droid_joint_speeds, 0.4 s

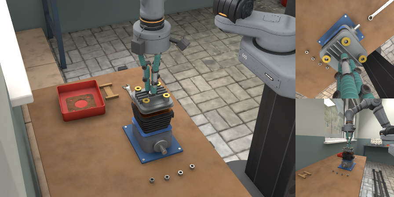R joints 46 -67 24 98 -19 68 2, 510 20 211, -1 0 -100, 0 -100 0, 10. Torso joints 776. Base. Camera 863 844 852, -30 -74 -61, -92 38 0

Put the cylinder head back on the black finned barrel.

[0.02, -0.03, 0.06, 0.05, 0.04, -0.13, 0.05, 1.00, 0.000, 0.000, 0.000, 0.000]
